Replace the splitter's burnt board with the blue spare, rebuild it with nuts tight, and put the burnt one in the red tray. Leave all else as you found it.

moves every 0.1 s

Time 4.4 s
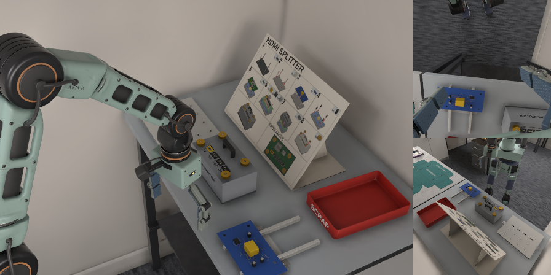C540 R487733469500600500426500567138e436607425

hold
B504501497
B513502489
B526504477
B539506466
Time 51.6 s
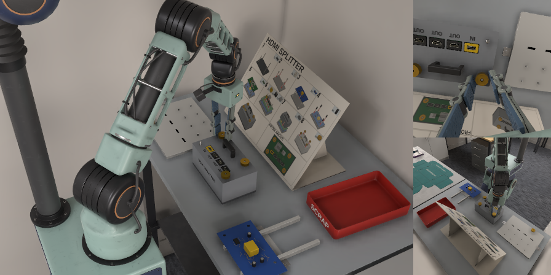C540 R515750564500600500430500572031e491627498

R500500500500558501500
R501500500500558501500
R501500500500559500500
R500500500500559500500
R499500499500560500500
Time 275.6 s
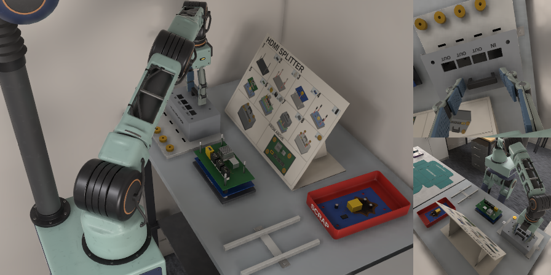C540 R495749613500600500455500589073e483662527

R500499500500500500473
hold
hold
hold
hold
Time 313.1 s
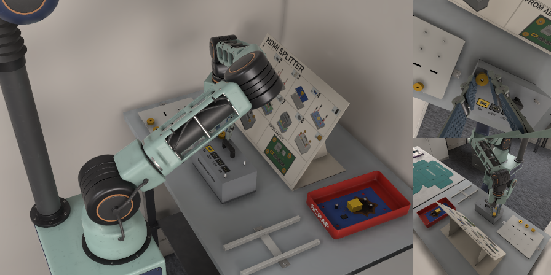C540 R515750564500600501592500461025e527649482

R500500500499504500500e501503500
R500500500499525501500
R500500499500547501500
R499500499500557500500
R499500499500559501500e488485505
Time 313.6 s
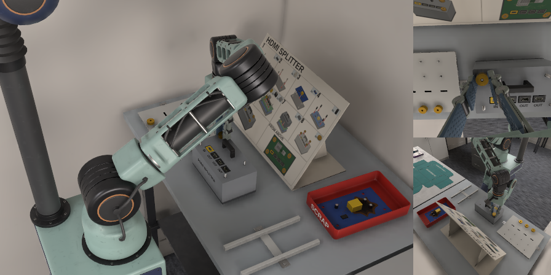C540 R515750564500600501555500416025e523645483

R499500500500559501500
R499500500500559501500
R499501500500560501500
R499501500500558501500e486489506
R499501500500559501500
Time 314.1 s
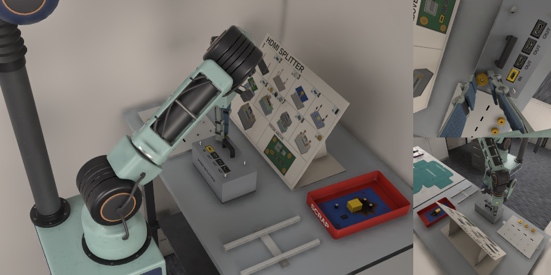C540 R515750564500600501448501415025e516638487

R499501500500559501500
R499501501499560501500
R499501501499559501500e485491509
R499501501500558501500
R499501501500559501500
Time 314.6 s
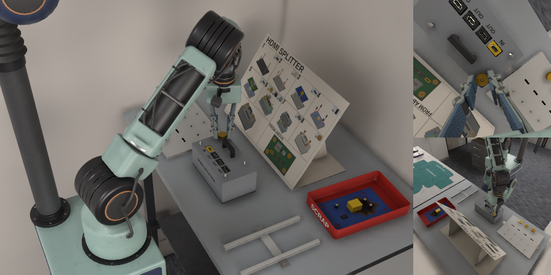C540 R515750564500600501400500510025e506631491

R499501501500559501500
R500501501500559501500
R500501501500559501500e486496507
R500501501500559501500
R500501501501558501500
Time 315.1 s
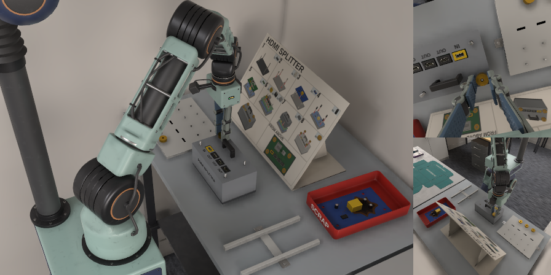C540 R515750564500600500466500594024e497628496

R500501501501559501500
R500501501500560501500
R501501501500557500500
R501500500500545500500
R501500500500534500500
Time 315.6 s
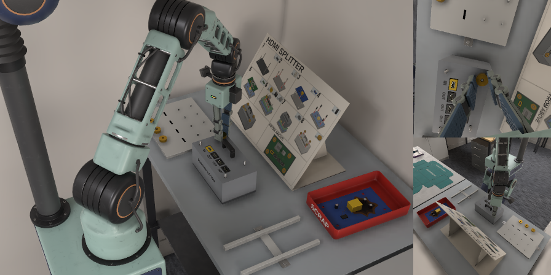C540 R515750564499600501563500578023e488626500

R501500500500528500500e495499502
R500500500500527500500
R500500500500527500500
R500500500500528500500
R500500500500528500500
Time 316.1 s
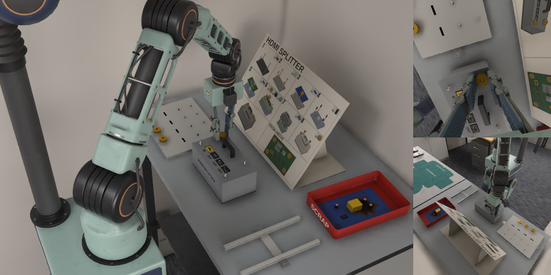C540 R515750564500600501590500543025e485626501

R500500500500526500500
R501500499500517500500
hold
hold
R500500500499512500500
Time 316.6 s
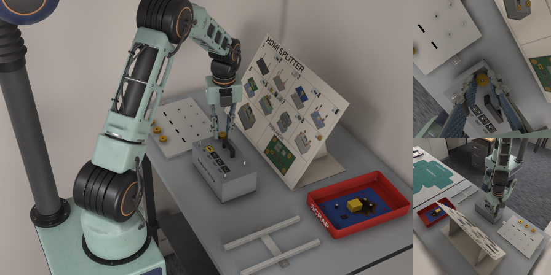C540 R515750564500600501599500515025e483626502

R500500500499522500500
R500500500500516500500
hold
hold
R500500500500500500510
R500500500500500500507
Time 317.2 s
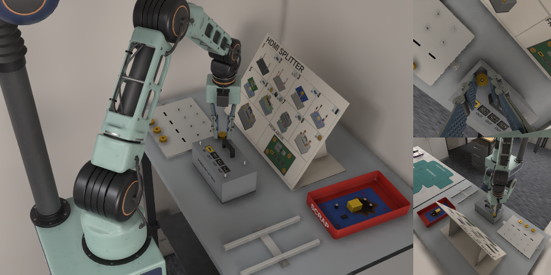C540 R515750564500600501600500493024e481626503

hold
hold
hold
hold
R500500500500495500500
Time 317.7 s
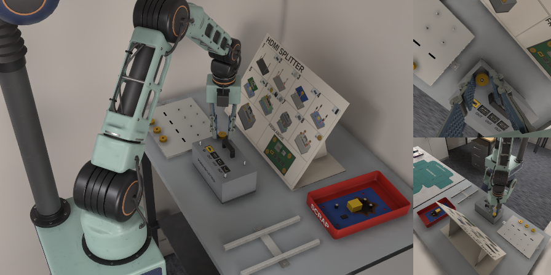C540 R515750564500600501600500494031e481626503

R500500500500475499500
R500500500500453499500
R500500500500443500500e519501491
R500500500500441500500
R500500500500441499500
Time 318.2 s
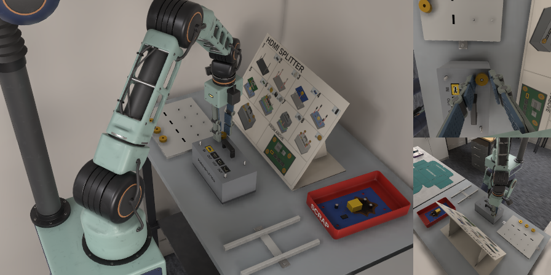C540 R515750564500600501565499576031e488626500

R499500500500441499500
R500500500500441500500
R501500500500441500500
R500500501500442500500e520505491
R499500501500442500500
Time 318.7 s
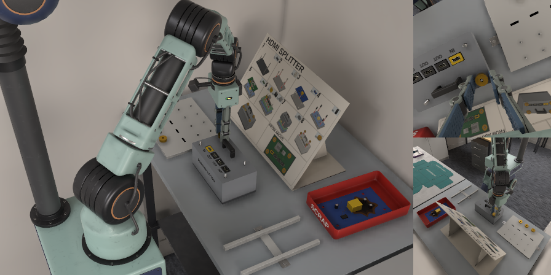C540 R515750564500600501460499591031e497628496

R500500500500442499500
R500500500500441499500
R499500500500441500500
R500501500500446500483
R501500500500466500500e512506494
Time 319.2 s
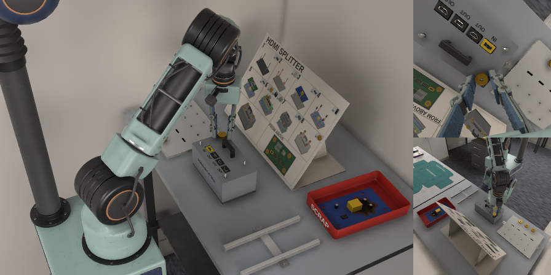C540 R515750564500600500401500511028e505631492

R500500500500488500500
hold
hold
hold
R499500500500504500500
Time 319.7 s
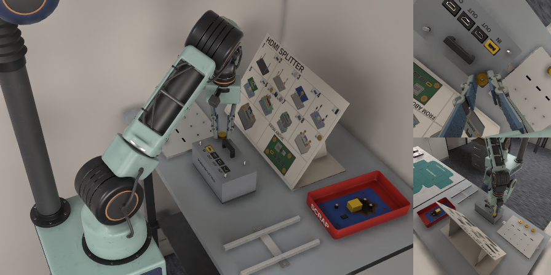C540 R515750564500600500400500507024e507632491

R499500500500524500500
R499500500500547501500
R499500500500559501500
R499500500500562501500e484493507
R499500500500561500500
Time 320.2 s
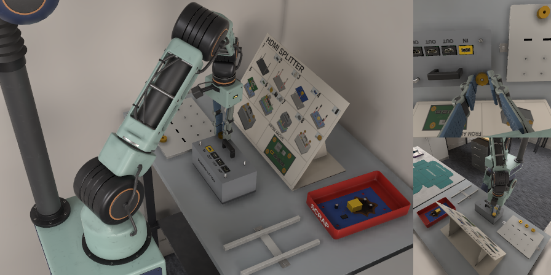C540 R515750564500600501444499583024e500629494

R499500500500561500500
R500500501500561501500
R501500501500562501500
R501500501500561500500
R500500500500557500500e485497506
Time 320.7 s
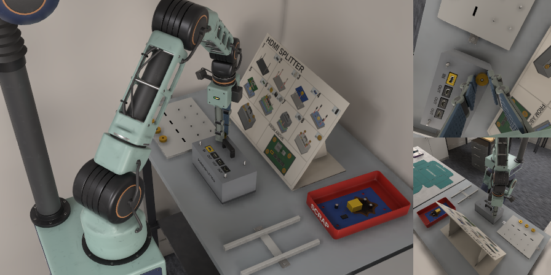C540 R515750564500600500551500586026e490627499

R500500500501546500500
R501500500500535500500
R500500500500530500500
R500500500500528500500
R501500500500528500500
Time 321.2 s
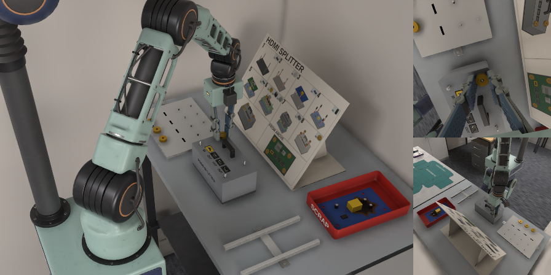C540 R515750564500600501592500540025e485626501

R501500499500527500500
R500500500500517500500
R500500500500507500500
hold
hold
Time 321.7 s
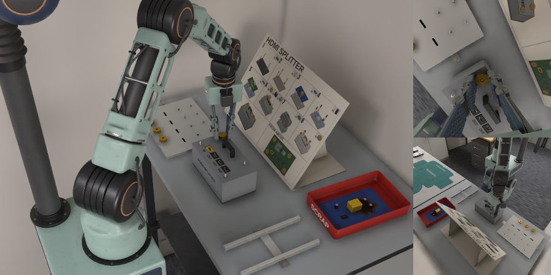C540 R515750564500600501598500521025e483626502

R500500500500501500510
R500500500500501500509
hold
R500500500500500500500
hold
hold
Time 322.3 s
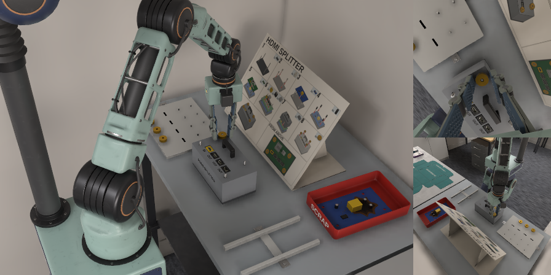C540 R515750564500600501598500520034e483626502

R498483501500497500500
R493469503500492500500
R478472508500475500500
R463486514500458500500
R456495518500450499500e496499501
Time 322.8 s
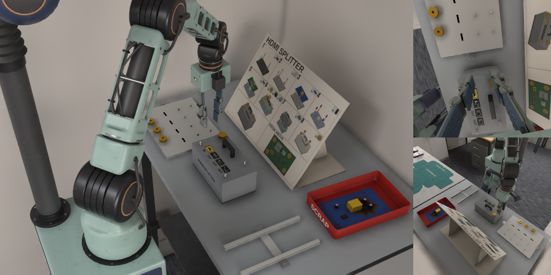C540 R504740569500600501578500562034e480622499

R455498519500448499500e498502504
R456500518500449500500
R455503518500449500500
R456509517500449500500
R458517517500452500500
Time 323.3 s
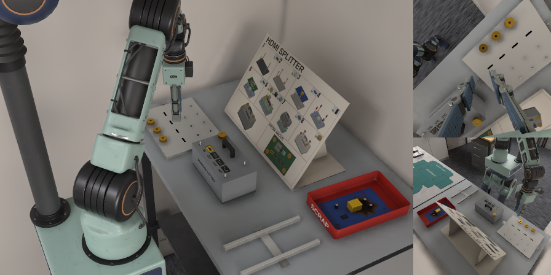C540 R481741578500600500502500600034e478624503

R466529514500460500500
R475538510500471500500
R485538506501483500500
R493532503501493501500
R498518500501498501500
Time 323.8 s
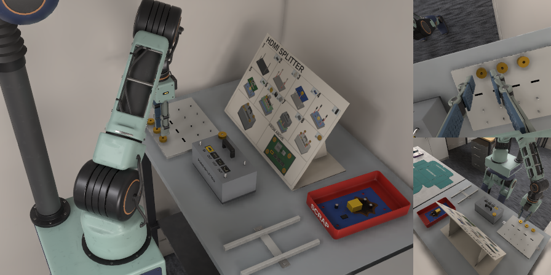C540 R469760583500600500454500589034e477635514

hold
R501499500500500500500
hold
hold
R500510499
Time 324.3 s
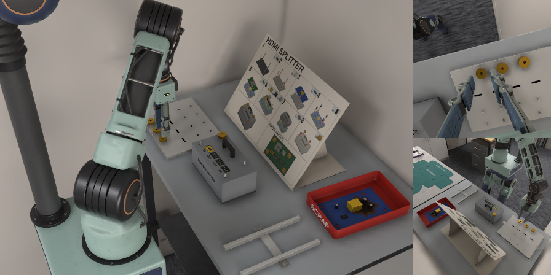C540 R469761583500600501454499589034e478636514

R500518499
R500521500
R500517501e503510506
R500509500
hold
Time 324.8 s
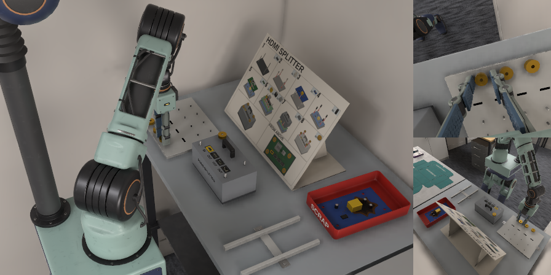C540 R469769583500600500454500589034e479641517

R500500499
R500500500500500500485
hold
R500500500
hold
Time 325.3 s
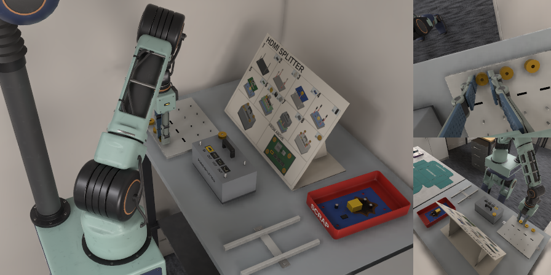C540 R469769583500600500454500589025e479641517

hold
hold
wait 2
R500482500
R501463498
R504452494
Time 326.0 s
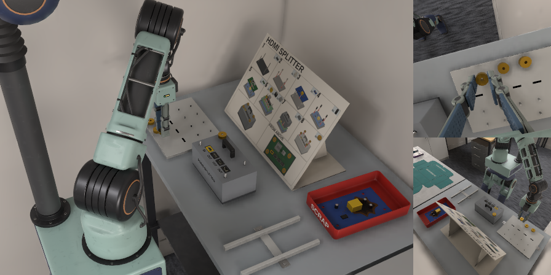C540 R470759582500600501454499589025e478636514

R508452489
R516456480
R522464472
R528475464
R531486461
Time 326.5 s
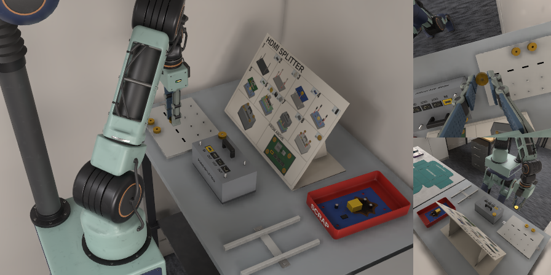C540 R481739567500600501454499589025e480620497

R532494459
R533498458e508486470
R533500458e507488471
R533500457e505489473
R533500458e503490474
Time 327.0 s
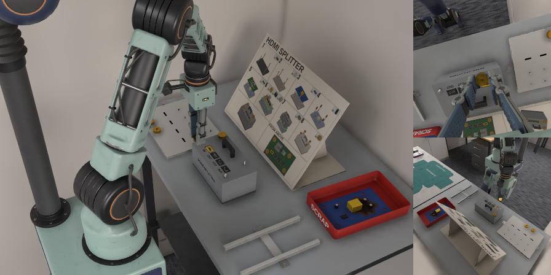C540 R499738544499600501454499589025e484612480

R533500458e502491475
R533500458500500499500
R531501459
R525507467
R518513478
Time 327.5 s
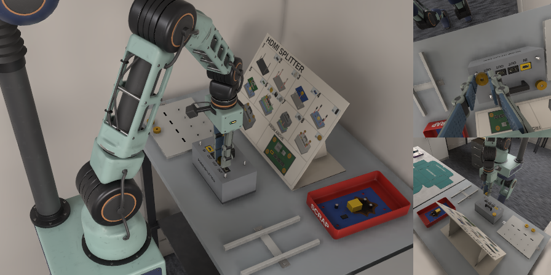C540 R514739525500600502454498589025e485609468

R509510490
R502503497
hold
hold
hold
hold
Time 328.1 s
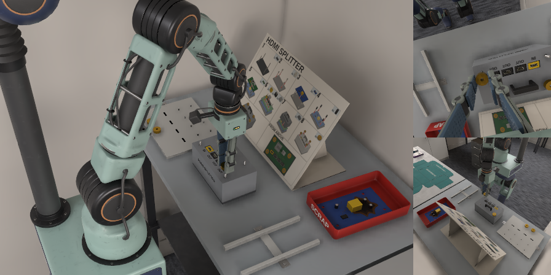C540 R516742522500600501454499589025e486609468

R501508501
R501516501
R500514500
R500507500500496500500
R499503500500477500500
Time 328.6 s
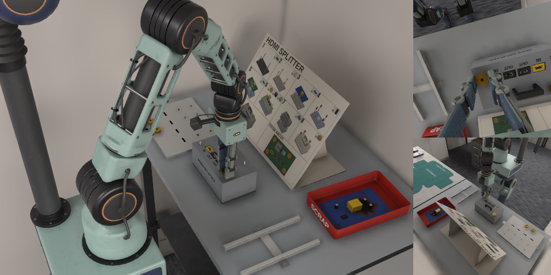C540 R516747522500600501452499588025e490611470

R499501502500458499500
R499501501500449499500
R498500501500447500500
R498500500500447500500e516504488
R498500500500447500500
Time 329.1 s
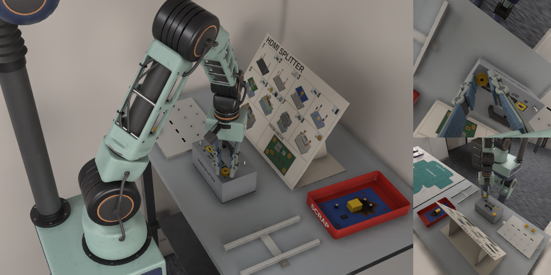C540 R516748522501600500401501515025e495613466

R499501499500447500500
R499501498500447500500
R500500498500447500500
R500500498500448500500
R501501499499447500500
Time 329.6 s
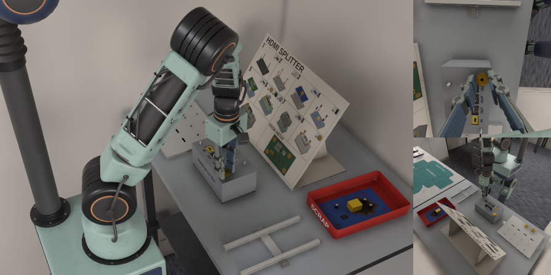C540 R516748522501600501428501431025e503616460

R501501499499447500500
R501501499500447500500
R501500500500446500500e521515485
R501500500500447499500
R501501501501447499500
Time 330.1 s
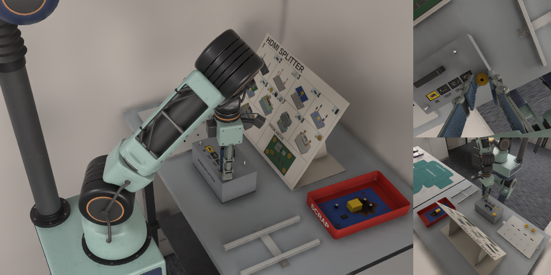C540 R516748522500600500530500405025e514623454

R501501500500447500500
R500500499500451500500
R500500499500470500500
R500500500500489500500
hold
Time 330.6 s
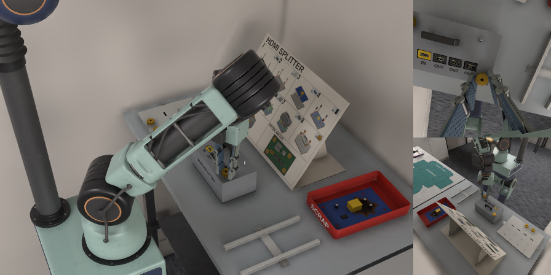C540 R516748522500600500583500445025e521629449

hold
R500503500
R500506500500505500500
R500504500500525500500
R500502500500547500500e487487510
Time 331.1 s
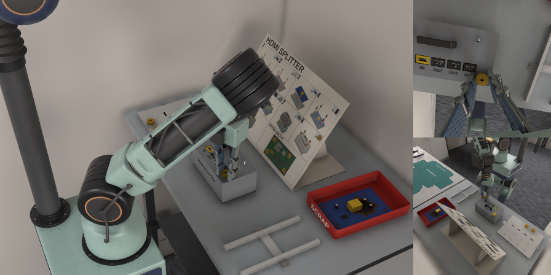C540 R516749522500600500574500432025e519628451

R500502500500557500500
R500502500500559501500
R500502500500559501500
R500502500500560500500
R500502500500560500500
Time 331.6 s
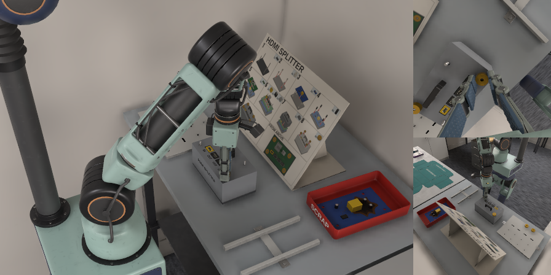C540 R516750522500600501473501404025e509620458

R500502500500560501500
R500502501500560501500
R500502501499560501500
R500502501499560501500e486495513
R500502501500560501500
